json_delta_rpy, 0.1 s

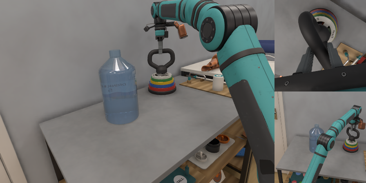R 968 -20 246, 1 0 -100, 90 -43 0, 32. Base. Camera -13 358 394, 91 -20 -35, -24 -97 -7

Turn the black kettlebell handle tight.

{"arm": {"position": {"x": -0.3, "y": 0.3, "z": 0.1}, "rotation": {"roll": 0.0, "pitch": 0.0, "yaw": 2.4}, "grip": 0.55}}
